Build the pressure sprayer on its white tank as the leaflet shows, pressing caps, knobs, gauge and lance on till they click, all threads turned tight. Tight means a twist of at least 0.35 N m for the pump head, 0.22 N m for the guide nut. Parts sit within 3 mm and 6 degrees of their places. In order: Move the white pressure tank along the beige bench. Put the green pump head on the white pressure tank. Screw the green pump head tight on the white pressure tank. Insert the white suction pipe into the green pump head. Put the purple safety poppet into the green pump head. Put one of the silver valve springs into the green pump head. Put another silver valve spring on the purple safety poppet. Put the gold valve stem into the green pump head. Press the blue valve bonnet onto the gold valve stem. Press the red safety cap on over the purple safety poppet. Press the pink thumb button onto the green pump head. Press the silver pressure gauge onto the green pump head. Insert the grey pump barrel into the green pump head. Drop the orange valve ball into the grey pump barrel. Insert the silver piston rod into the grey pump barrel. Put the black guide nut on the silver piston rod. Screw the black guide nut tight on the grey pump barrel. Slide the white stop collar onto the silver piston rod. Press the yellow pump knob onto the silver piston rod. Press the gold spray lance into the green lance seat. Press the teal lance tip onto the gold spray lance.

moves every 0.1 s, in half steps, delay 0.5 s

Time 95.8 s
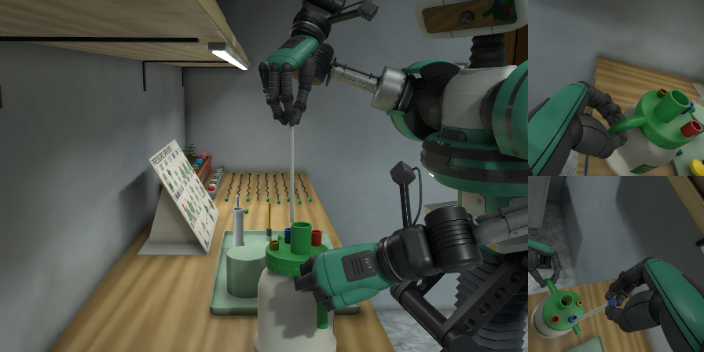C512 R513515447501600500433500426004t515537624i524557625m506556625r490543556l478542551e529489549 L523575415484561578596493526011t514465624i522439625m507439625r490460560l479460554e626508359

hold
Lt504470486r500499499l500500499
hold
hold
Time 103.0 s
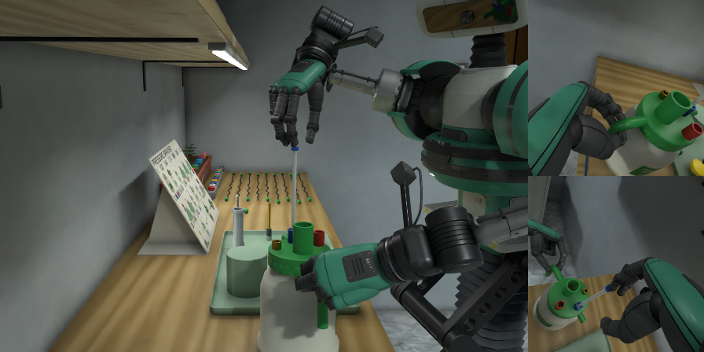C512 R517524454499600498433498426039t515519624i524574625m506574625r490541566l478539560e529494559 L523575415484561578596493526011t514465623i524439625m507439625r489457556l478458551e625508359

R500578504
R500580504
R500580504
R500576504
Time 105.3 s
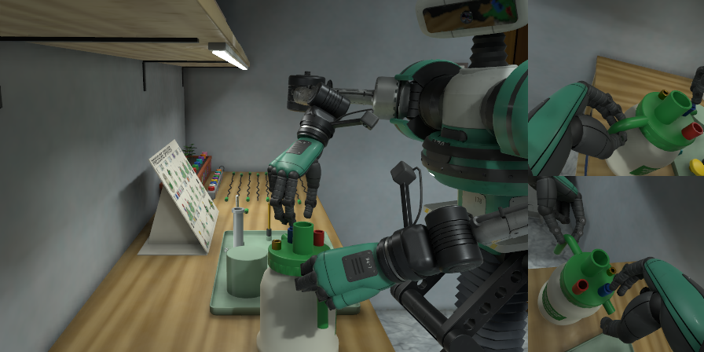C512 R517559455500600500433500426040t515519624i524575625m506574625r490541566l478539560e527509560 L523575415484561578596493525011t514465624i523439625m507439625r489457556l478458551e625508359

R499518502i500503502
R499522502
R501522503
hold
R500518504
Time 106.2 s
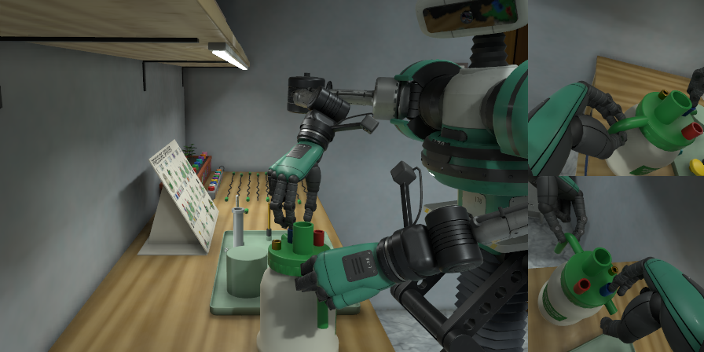C512 R517561455500600500433500426039t515519624i523573626m506574625r490541566l478539560e527510559 L523575415484561578596493525011t514465624i523439625m507439625r489457556l478458551e625508359

hold
R499510502
R499504502
R499500502e500488496
R499494502
R500486500
R500480500
R500484500i500499499
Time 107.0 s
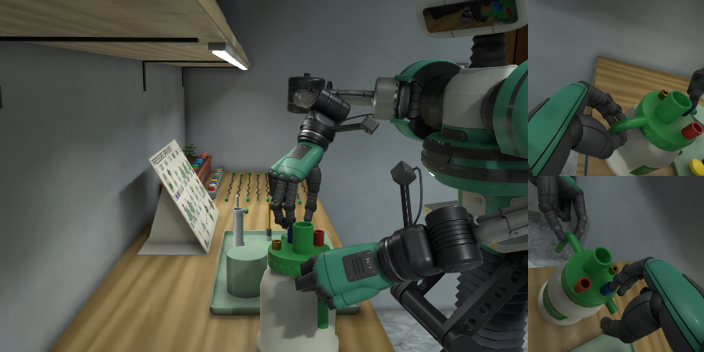C512 R517561455500600500433500426040t515519624i524575625m506574625r490541566l478539560e527510560 L523575415484561578596493525011t514465624i523439625m507439625r489457556l478458551e625508359

Ri500497499
hold
Ri500498500
hold
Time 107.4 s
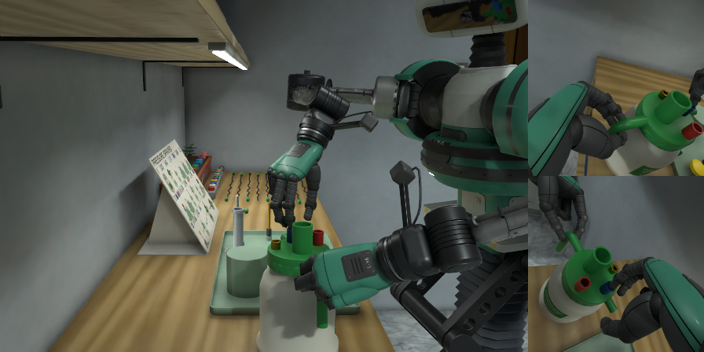C512 R517560455501600502433502426041t515519624i524578626m506574625r490541566l478539560e527508559 L523575415484561578596493525011t514465624i523440625m507439625r489457556l478458551e625508359

R495500513500506500500t500505500i499495500m500495500 Lt503484495i499508497m499508497
R487502536500514500500t500511500i500490500m500489500 Lt499500500i500501500m500501500
R476502559500526500500t500502500i500499500m500499500 Lt500501500i500499500m500499500
R466496579500534500500t501506499i500497500m500498499r500500498l501500498 Lt500501500i500498500m500498500
R460494587500538500500t500503500i500496500m500496500r500499500l501500500 Lt500501500i500498500m500498500
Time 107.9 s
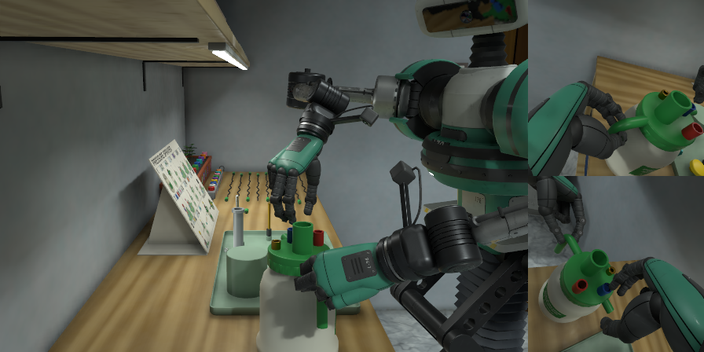C512 R517558455501600502433502426040t515519624i524575625m506574625r490541566l478539560e527507559 L523575415484561578596493525011t514465624i523439625m507439625r489457556l478458551e625508359

R459498589500538500500i500495500m500496500e527496561 Lt500502500i500497500m500497500
R464510589500540500500t500502500i500496500m500496500r500500501l500500501e529500557 Lm500498500
R468522589502540501500t500503499m500499499r500501500e529508555 Lt501502500i500499500m500500499r500502502l501501502
R475534587502540501500t500501500m500499500e530514549 Lm500501500r500502504l500501503
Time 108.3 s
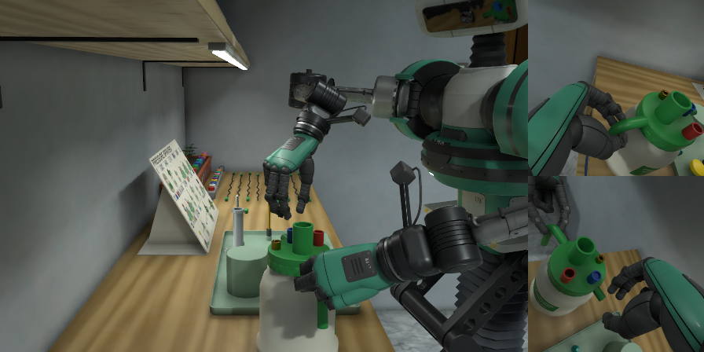C512 R512558465501600502422502438028t515526624i524570625m506569625r490541566l478539559e530508567 L523575415484561578596493525015t514468624i524438625m506437625r489457556l478458551e625508359

R481548583502540501500t500501500i500499500e529518546 Lt501501500r500502507l501502506
R490560578500538500500t500505499i499497499m500497500r500500498l500501498e527522535 Ll500500504
R496566572502538501500t500500501i500499500m499500500r500499500l501500500 Lr500500502l500500502
R500568569502540501500i500501500m500500501r500500501l500500501 Lr500500502l500500502
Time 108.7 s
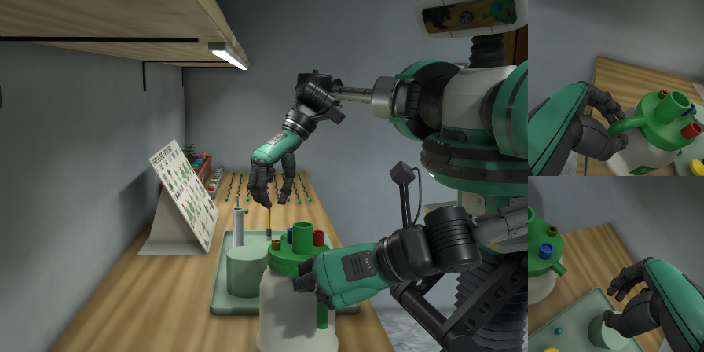C512 R505559483501600500408501461018t515530624i524564625m506564625r490540566l479539559e536508579 L523575415484561578596493525020t514470624i524435625m506435625r490457556l478459551e625508359

R502570568502540501500t500497501r500500501
R505570567500540500500 Lm500499500r500500502
R507570568500538500500 Lr500500502l501500501
R507568572501538503500m500500499 Ll501500501
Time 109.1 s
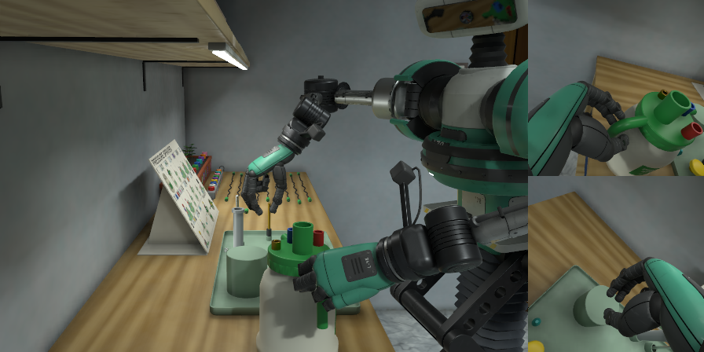C512 R502570499501600500401501488014t515533624i523562625m506562625r490540565l479539558e541512588 L523575415484561578596493525020t515471624i524435625m506436625r490459563l478460556e625508359

R506566574501540503500e522518520
R505560578502540501500e522512520 Ll500501501
R501550582502540501500e526510521
R497540587502540501500e531506525
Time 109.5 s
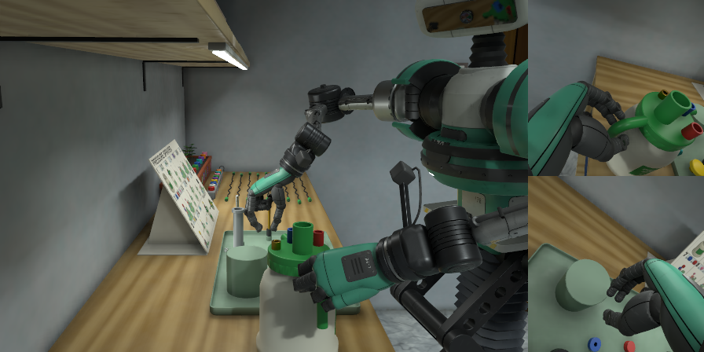C512 R502585513501600499401501516018t515530625i524563625m506563626r490540566l478539560e546518592 L523575415484561578596493525021t515471624i524435625m506435625r490459565l478460558e625508359

R493530592500540500500e532498526
R489526580500534500500
R489526554502524501500
R494522526502512501500
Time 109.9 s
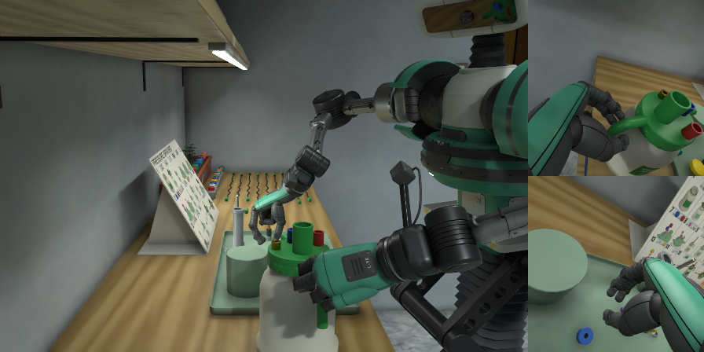C512 R503597529500600500409500542018t515531625i524563625m506563625r490540566l478539560e551522597 L523575415484561578596493525021t515471624i524435625m506435625r490459566l478461559e625508359

R499510508
R499502502500502500500
hold
hold
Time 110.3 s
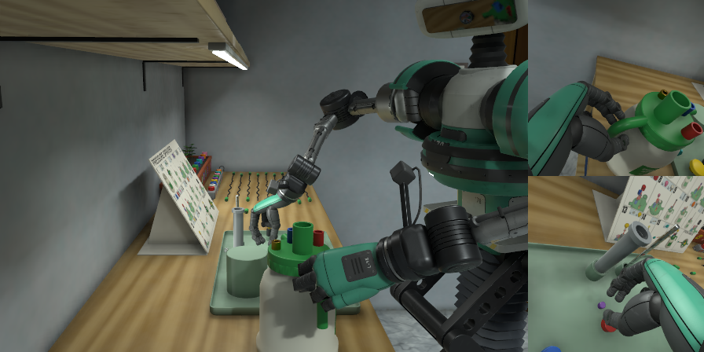C512 R501603544500600500422500562018t515531625i524563625m506563625r490540566l478539560e556522600 L523575415484561578596493525021t515471624i524435625m506435625r490459566l478461560e625508359

R499510497
R500520496
R499532493
R499536493
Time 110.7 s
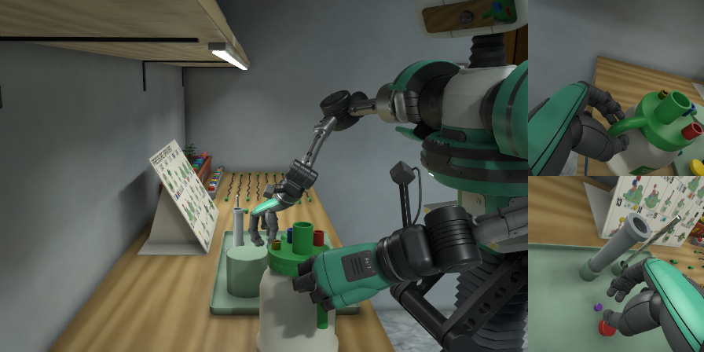C512 R501605546500600500423500564018t515531625i524563625m506563625r490540566l478539560e556522600 L523575415484561578596493525021t515471624i524435625m506435625r490459566l478461560e625508359

R500532496
R500522500
R500512500
hold
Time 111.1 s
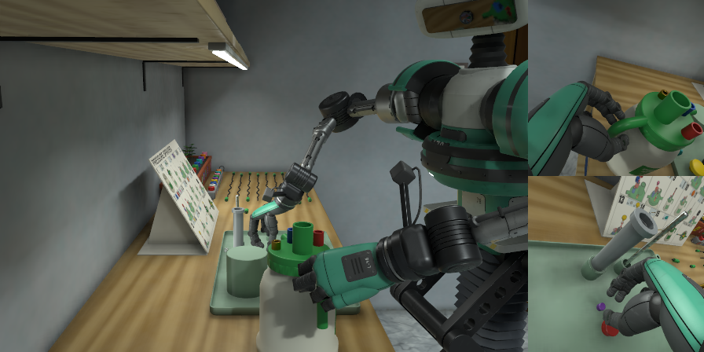C512 R500607545500600500423500564018t515531625i524563625m506563625r490540566l478539560e555523600 L523575415484561578596493525021t515471624i524435625m506435625r490459566l478461560e625508359

hold
hold
R500498500t500503500i500498500m500498500
R502494501t500505500i500496500m500496500
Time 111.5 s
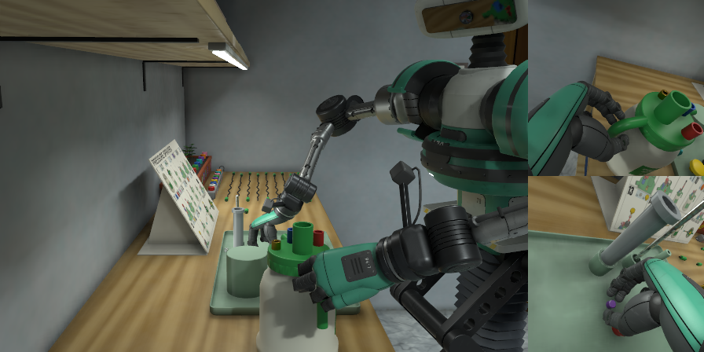C512 R500613544500600500423500564018t515531625i524563625m506563625r490540566l478539560e553526598 L523575415484561578596493525021t515471624i524435625m506435625r490459566l478461560e625508359

Rt500505500i500496500m500496500
Rt500505500i500496500m500496500
R500498500t500505500i500496500m500496500
Rt500505500i500495500m500496500
Rt500502499i500499500m500499500
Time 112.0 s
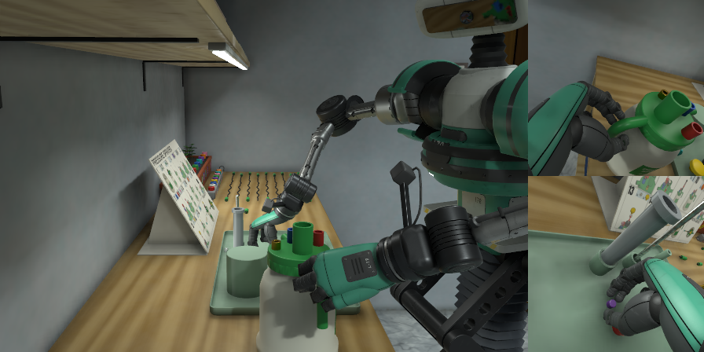C512 R500613544500600500423500564013t515533624i524561625m506561625r490540566l478539560e553526598 L523575415484561578596493525021t515471624i524435625m506435625r490459566l478461560e625508359

Rt501505498i499499499m500499499r500500498l501500498
Rr500500497
Rt500506498i499497499m500496499r500500497l501500497
R500498500r500500497
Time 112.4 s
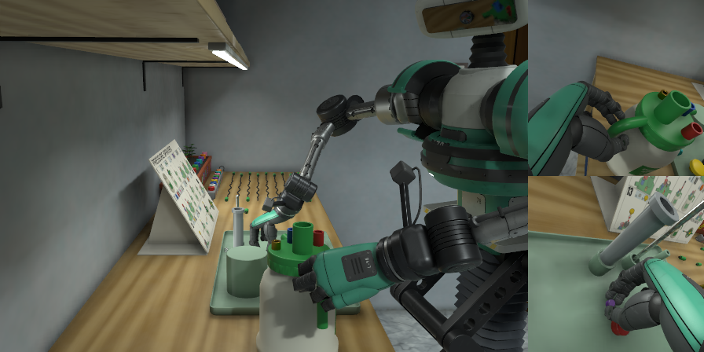C512 R500612544500600500423500564006t515537625i524558626m506558625r490540566l478539560e553526598 L523575415484561578596493525021t515471624i524435625m506435625r490459566l478461560e625508359

R501490498
R510472491r500501498l500501498
R520454478
R532446453
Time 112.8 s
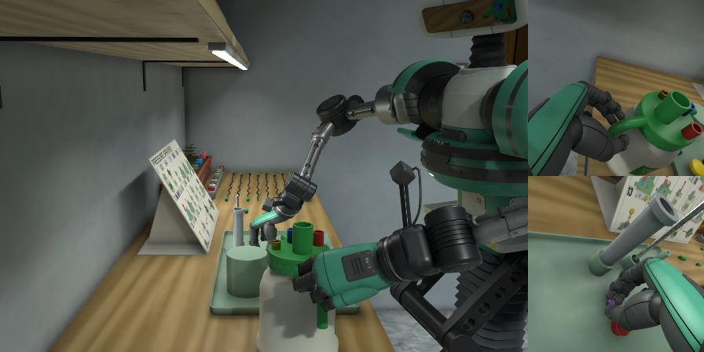C512 R500612544500600500423500564005t515538624i524558625m506558625r490540564l479539558e553526598 L523575415484561578596493525021t515471624i524435625m506435625r490459566l478461560e625508359

R538444429e468494474
R537446414501496498500e454496460
R529446408501492498500e449498451
R523448408501488498500e447500444
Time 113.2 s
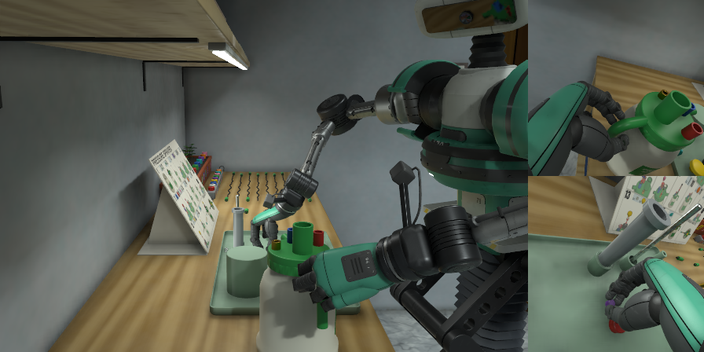C512 R502607542500600500423500564004t515538624i524557625m507557626r490541561l479540555e554525598 L522575415484561578596493525021t515471624i524435625m506435625r490459566l478461560e625508359

R519450406500486500500e447498439
R514448407500484500500
R513448406500482500500
R509446404500482500500
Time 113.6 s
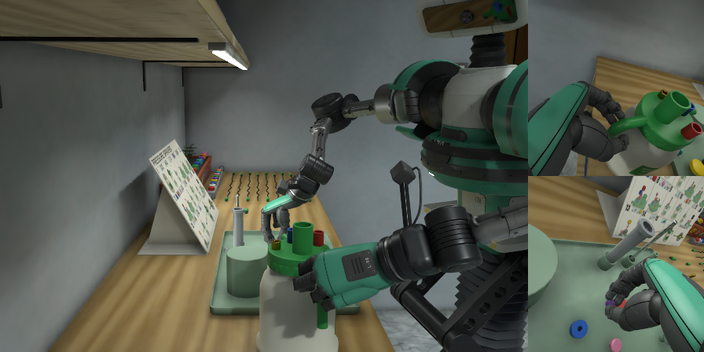C512 R509596526500600500422500562004t515538624i524557625m507557626r490541561l479540555e546524592 L523575415484561578596493525021t515471624i524435625m506435625r490459566l478461560e625508359

R509448404498484499500e457474420
R509446404498484499500e458442412
R509446404498484499500e465420412
R509446404500484500500e474410410
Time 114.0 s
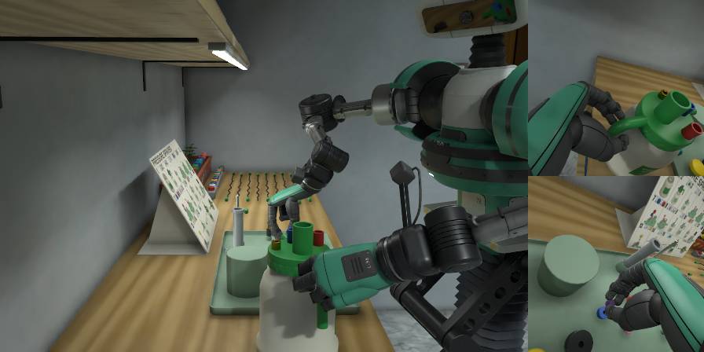C512 R513586508500600501415500553004t515538624i524557625m507557626r490541561l479540555e536523579 L523575415484561578596493525021t515471624i524435625m506435625r490459566l478461560e625508359

R510446407500484500500e485420414
R512446408500484500500e494442415
R514446407498482499500e501446423
R517446405498482499500e506454422
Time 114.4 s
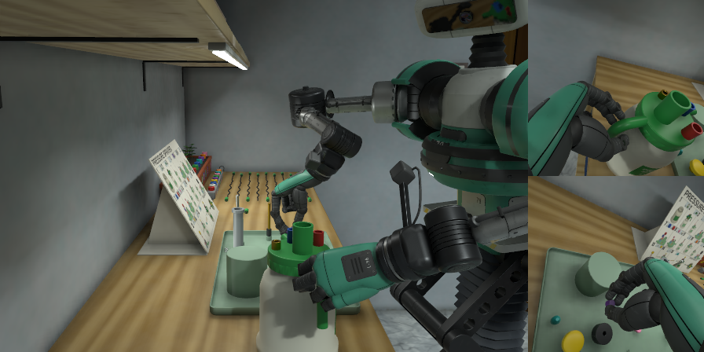C512 R515575488500600500410500543004t515538624i524557625m507557626r490541561l479540555e528514561 L523575415484561578596493525021t515471624i524435625m506435625r490459566l478461560e625508359

R519448406498484499500e510462422
R526456405501484498500
R531462409500484500500
R528486432498488499500
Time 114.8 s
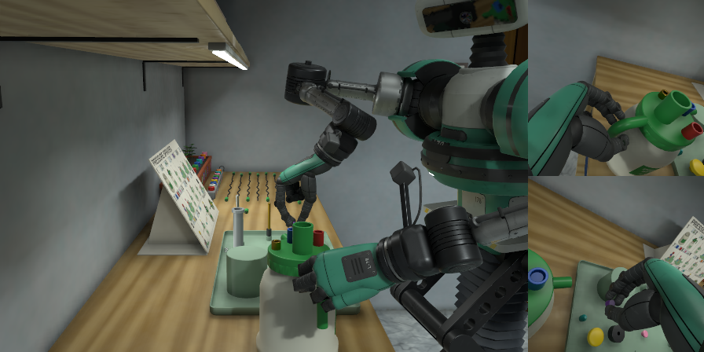C512 R517566472500600501406500534004t515538624i524557625m507557626r490541561l479540555e526503548 L523575415484561578596493525021t515471624i524435625m506435625r490459566l478461560e625508359

R519508460498492499500
R509516484
R502512496
R500508500
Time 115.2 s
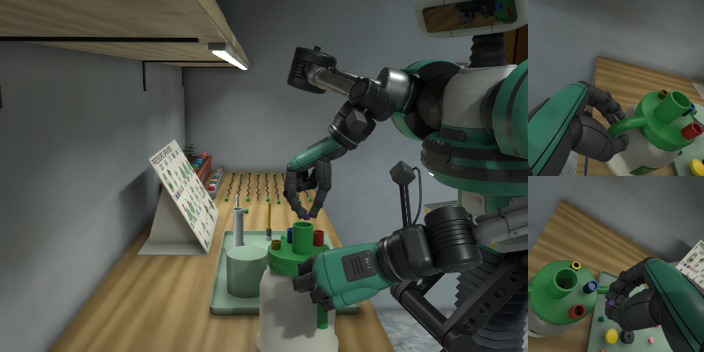C512 R523555450500600501402500522004t515538624i524557625m507557626r490541561l479540555e528495527 L523575415484561578596493525021t515471624i524435625m506435625r490459566l478461560e625508359

hold
hold
R499500502
R499500502
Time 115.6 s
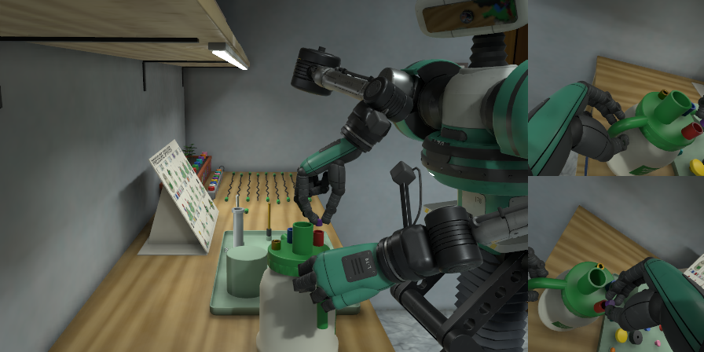C512 R525557445501600501402501518004t515538624i524557625m507557626r490541561l479540555e529496523 L523575415484561578596493525021t515471624i524435625m506435625r490459566l478461560e625508359

hold
hold
R502502501
R502504501
R501506503
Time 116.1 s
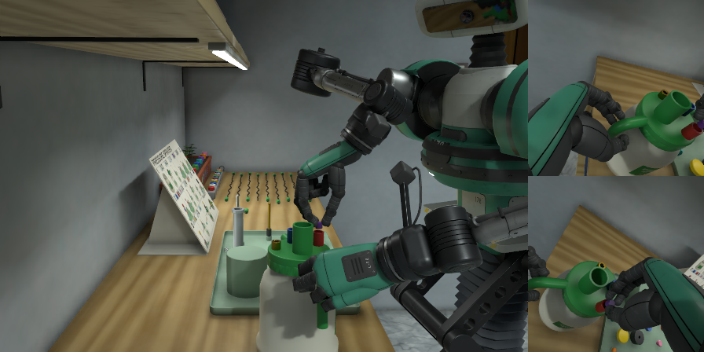C512 R525558445501600501402501518004t515538624i524557625m507557626r490541561l479540555e529497523 L523575415484561578596493525021t515471624i524435625m506435625r490459566l478461560e625508359

R499506502
R499506502
R500506500
hold
R500504500
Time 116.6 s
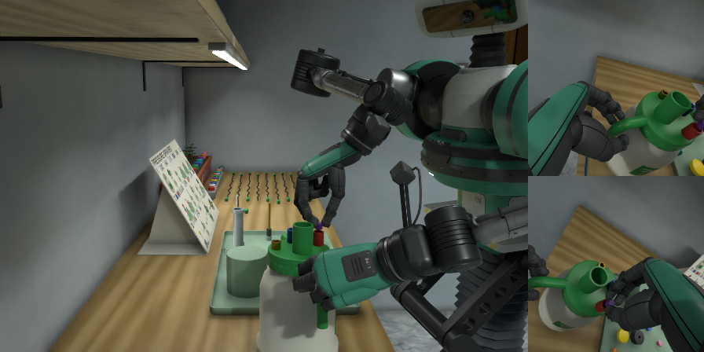C512 R525558445501600501402501518004t515538624i524557625m507557626r490541561l479540555e529497523 L523575415484561578596493525021t515471624i524435625m506435625r490459566l478461560e625508359

hold
hold
R502500501
hold
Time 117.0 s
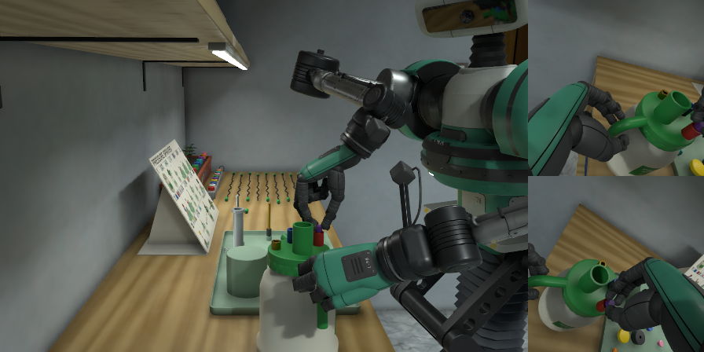C512 R525559445501600501402501518004t515538624i524557625m507557626r490541561l479540555e529497523 L523575415484561578596493525021t515471624i524435625m506435625r490459566l478461560e625508359

hold
Rt499505499m499497498
Rt500502500i500499500m500499499
Rt500499500i500501500m500501500
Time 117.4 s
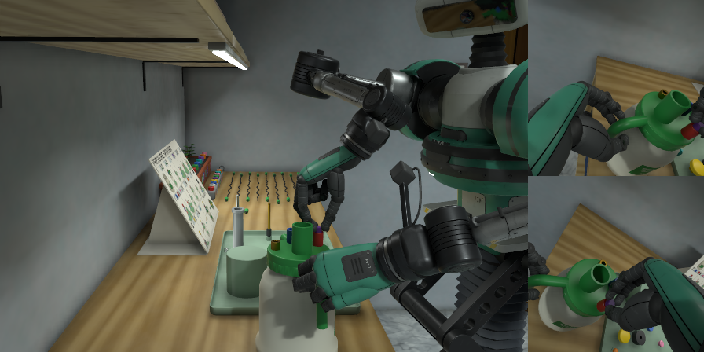C512 R525560445501600501402501518004t515538624i524557625m507557626r490541561l479540555e529498522 L523575415484561578596493525021t515471624i524435625m506435625r490459566l478461560e625508359

Rt500497500i500501500m501503501
Rt500496500i500502500m500503501
Rt500496500i500502500m500503501
Rt500495500i500503499m500505500
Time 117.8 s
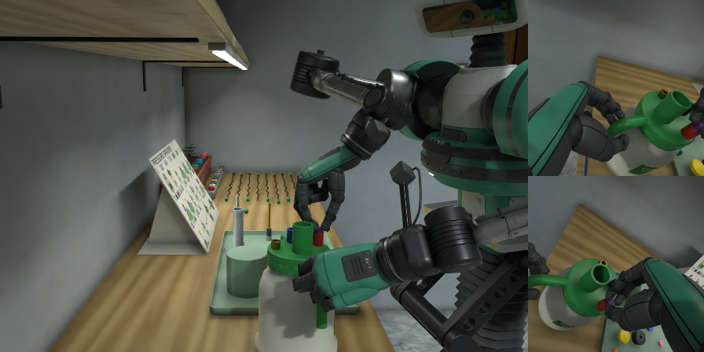C512 R525560445501600501402501518002t515539624i524557626m506555625r490541561l479540555e529498522 L523575415484561578596493525021t515471624i524435625m506435625r490459566l478461560e625508359

Rt500495500i499504499m500507500r500500502l500500502
Ri499504499r500499503l500499503
Rm500502500r500499504
R500498500i500500501m500499500r500500502l500499502
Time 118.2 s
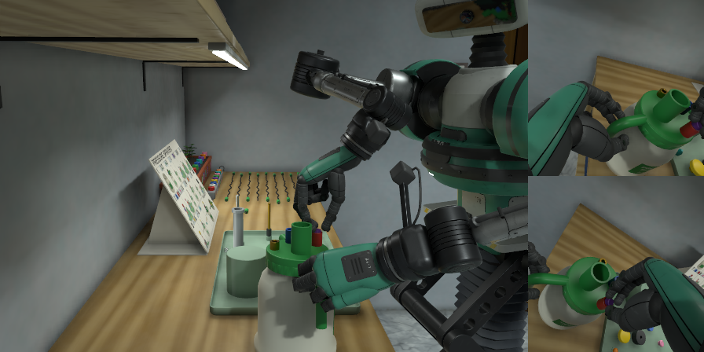C512 R525560445501600501402501518008t515536624i524560626m507558625r490541561l479540555e529498522 L523575415484561578596493525021t515471624i524435625m506435625r490459566l478461560e625508359

R500494500i500498501r500500502
R500490500l500500501
R500486500
R500482500l501500501
